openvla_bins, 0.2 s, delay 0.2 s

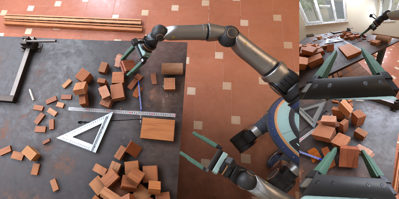R -108 -157 1075, -65 51 56, -36 -86 37, 80. L 152 171 881, -80 -48 36, 57 -78 24, 80. Camera 978, -10 -35 -93

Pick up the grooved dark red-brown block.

128 128 128 128 128 128 127 128 128 128 128 128 128 255
